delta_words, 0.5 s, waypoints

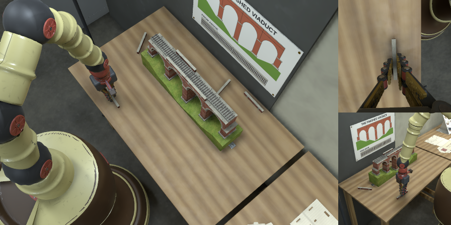R -282 1266 603, 0 100 0, -83 0 -56, 10. Base. Camera 1298, -2 93 38, 100 3 0

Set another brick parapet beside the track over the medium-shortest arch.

R right 107 up 152 away 62 ccw 2 close 9 B500500500
